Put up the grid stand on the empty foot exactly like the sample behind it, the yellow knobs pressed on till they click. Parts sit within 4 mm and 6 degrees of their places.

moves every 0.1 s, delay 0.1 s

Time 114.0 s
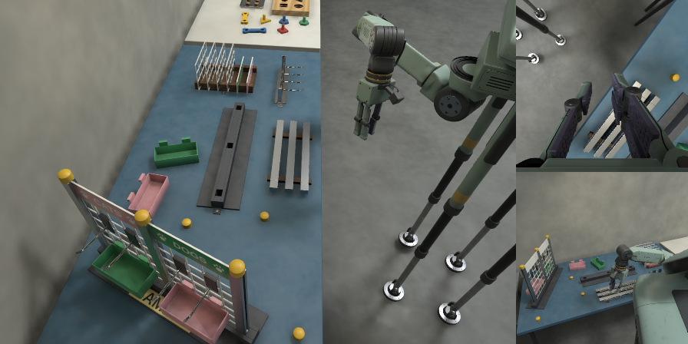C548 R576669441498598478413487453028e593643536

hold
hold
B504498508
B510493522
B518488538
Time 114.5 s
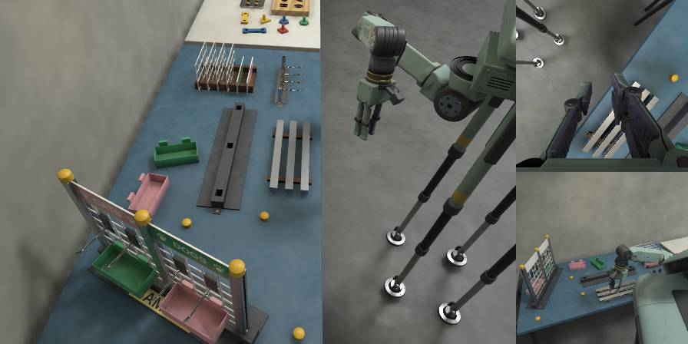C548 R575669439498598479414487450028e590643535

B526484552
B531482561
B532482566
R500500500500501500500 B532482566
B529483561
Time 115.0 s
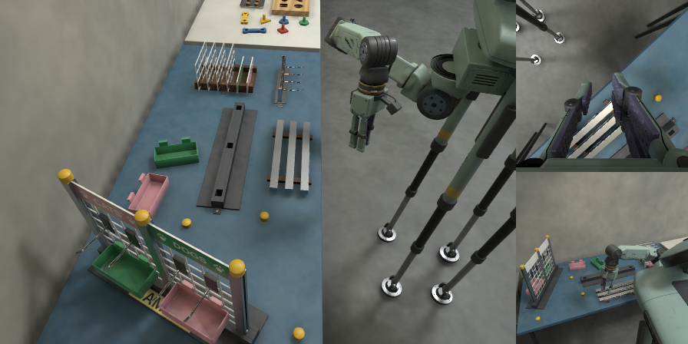C548 R570669428502598479426487434028e569643526

B524485551
B518489538
B510494521
hold
hold
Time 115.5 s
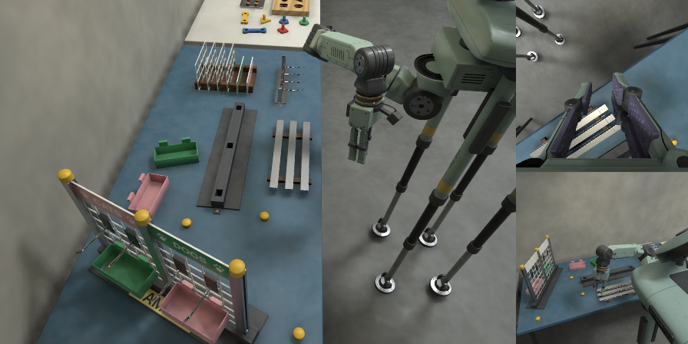C548 R567669418505598479436487425028e550643514

hold
hold
hold
hold
R487504505500507500500
R472508510500515500500
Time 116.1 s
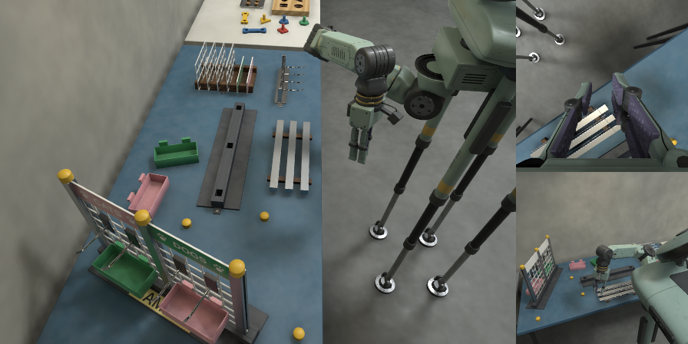C548 R568669418505598479435487425028e550643514

R459512515500521501500
R453514517500525501500
R451514518500526501500
R449514518499527501500
R449514518498526501500
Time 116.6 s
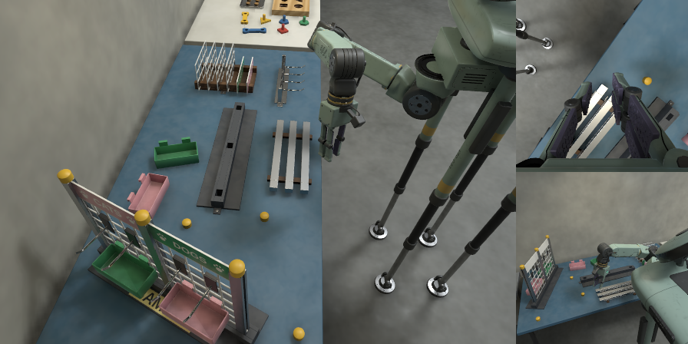C548 R544676427495598479410487459028e556646526

R449514519498526502500
R450514519498526502500
R450515518497527502500
R450515518496526502500
R450515518496525502500
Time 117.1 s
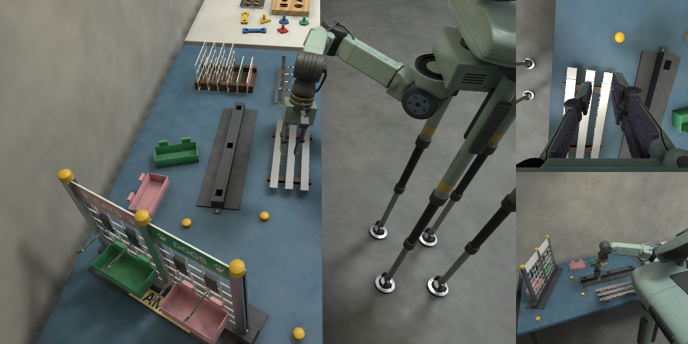C548 R517684438483597480401485507028e559649532

R450515518495525502500e499511502
R450515518495525502500
R449516518495525503500
R451516517495524503500
R449517517494524503500
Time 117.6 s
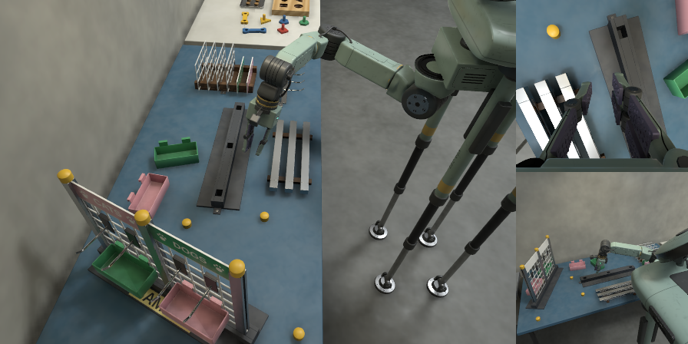C548 R493691447473595482413485547028e559653532

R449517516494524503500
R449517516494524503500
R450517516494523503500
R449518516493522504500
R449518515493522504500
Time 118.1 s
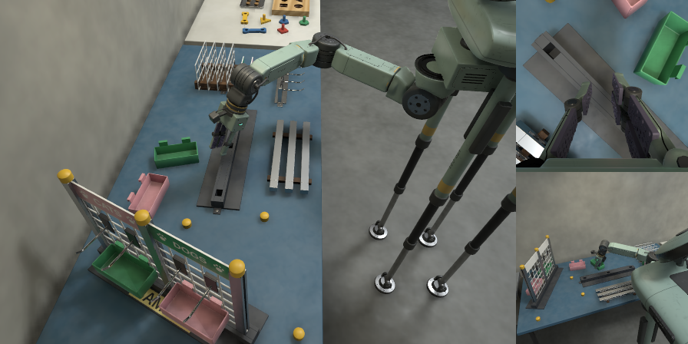C548 R466701457463592486442489581028e554658527

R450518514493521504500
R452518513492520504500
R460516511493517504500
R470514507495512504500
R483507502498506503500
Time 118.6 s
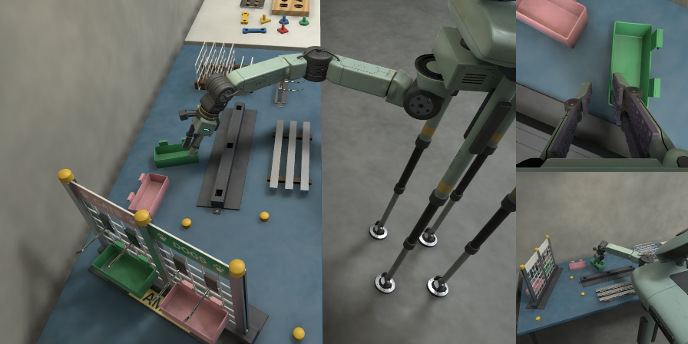C548 R441711465453588489475499597028e548665517

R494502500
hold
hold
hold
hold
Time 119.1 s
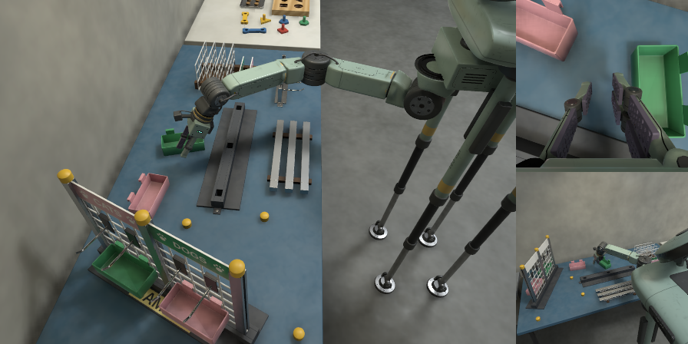C548 R437712466451587491481500598028e547666515

hold
R500500499
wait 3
R505496512
R509492525500500499500
R510492534
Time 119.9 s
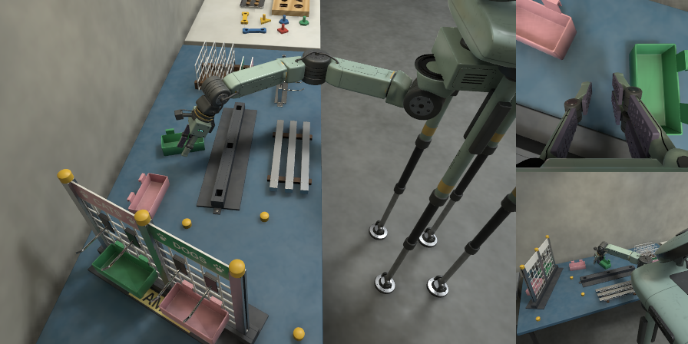C548 R438712469451587491481499598028e547666516

R507497532500499500500
R502505526
R497511516
R496509507
hold
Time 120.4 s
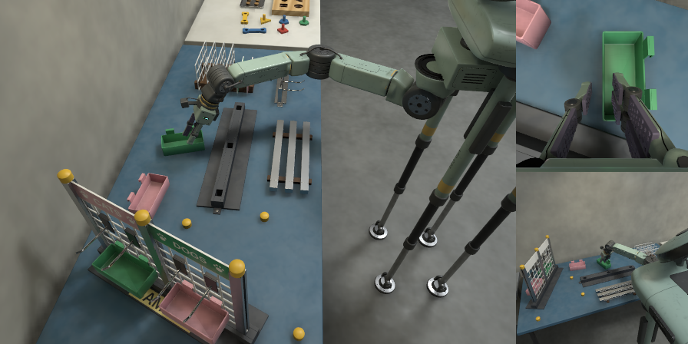C548 R440713482451587490480500598028e552667525

R500500500
hold
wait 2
R495509499
R490518498
R488522497
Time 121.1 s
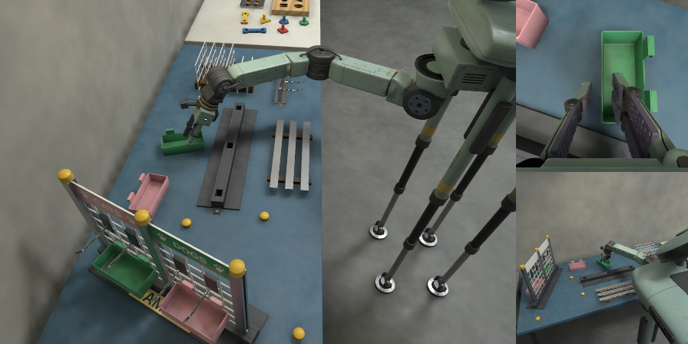C548 R439714482451587490480500598028e552668524

R489518498
R493512498
R496506499
R499502500
hold
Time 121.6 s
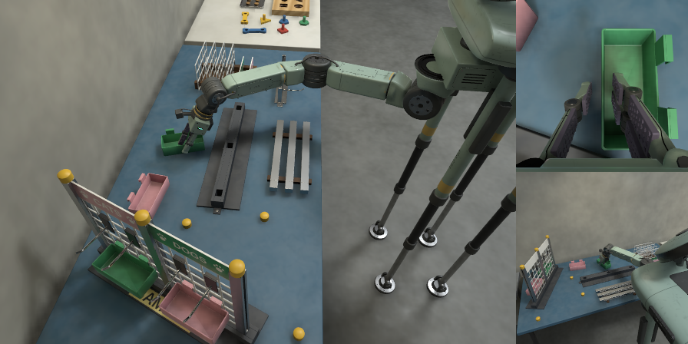C548 R434723481451587490480500598028e549672519

R500500500499500500472
R500500500
R500500500500500500500
hold
R500500500
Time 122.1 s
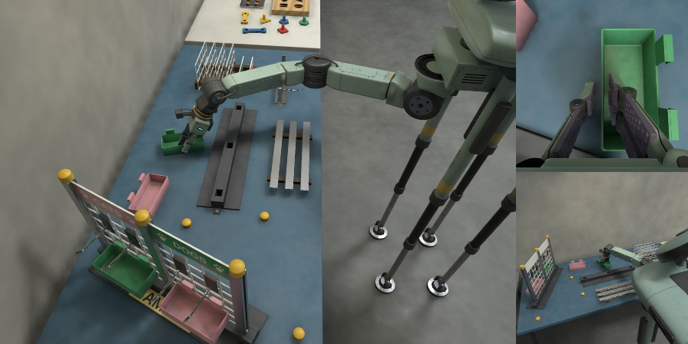C548 R434723481451587490480500598014e549672519

hold
hold
hold
R500498500
R500489500
